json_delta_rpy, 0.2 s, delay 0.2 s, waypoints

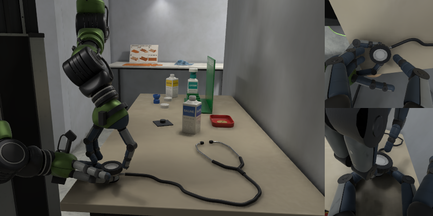R 395 -53 19, 75 61 -25, 66 -70 28, 61, tips 0 -20 145, 12 104 128, -12 12 142. L 392 -48 53, -3 -2 -100, 98 19 -3, 64, tips 0 42 146, 12 -39 146, -12 -40 146. Base. Camera 812 -499 344, -50 83 -25, 86 52 1

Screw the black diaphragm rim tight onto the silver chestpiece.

{"right": {"position": {"x": 0.1, "y": 0.0, "z": -0.4}, "rotation": {"roll": 0.0, "pitch": 0.2, "yaw": 0.0}, "grip": 0.37, "thumb": {"thumb_x": 0.0, "thumb_y": 20.0, "thumb_z": -8.1}, "index": {"index_x": 0.0, "index_y": -0.3, "index_z": 0.4}, "middle": {"middle_x": 0.0, "middle_y": -20.7, "middle_z": -10.3}}, "left": {"position": {"x": 2.9, "y": -0.8, "z": 1.7}, "rotation": {"roll": 0.4, "pitch": -0.9, "yaw": 40.6}, "thumb": {"thumb_x": 0.0, "thumb_y": -0.3, "thumb_z": 0.0}, "index": {"index_x": 0.0, "index_y": -0.3, "index_z": 0.0}, "middle": {"middle_x": 0.0, "middle_y": -0.4, "middle_z": 0.0}}, "base": {"forward": -0.1, "left": -0.3, "turn_left": 0.0}}
